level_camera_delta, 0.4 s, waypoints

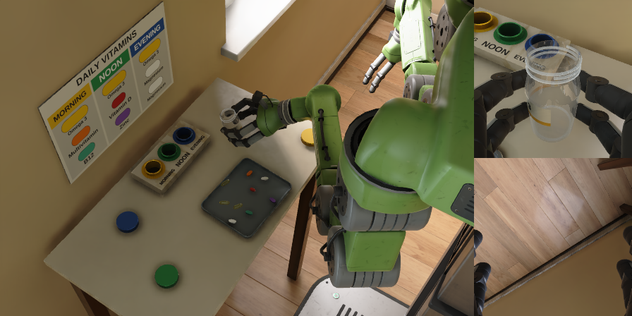R 450 1151 1158, 0 100 0, -93 0 -38, 126, tips 18 -74 147, 18 74 147, -18 74 147, -18 -74 147. L -15 1073 910, -84 52 18, 17 -8 98, 35, tips 18 25 146, 18 -26 146, -18 -28 146, -18 28 146. Base. Camera 1144, 0 80 60, 100 0 0

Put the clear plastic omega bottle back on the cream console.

R499501500500500500500r500500500 L475525556498509533485t500491497i500514497m500516496r500484496 B500500499
